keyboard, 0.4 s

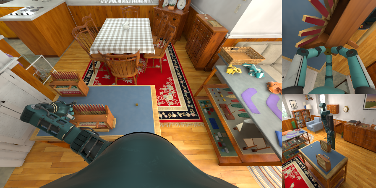R -473 627 271, 0 100 6, 0 6 -100, 17, tips 0 -20 151, 13 8 151, -13 8 151. Base. Camera 1692, 0 81 59, 100 0 0

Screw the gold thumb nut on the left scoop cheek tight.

> f1 e14 j1 x15 thumb 0 -3 1 index 4 3 3 middle -4 3 3
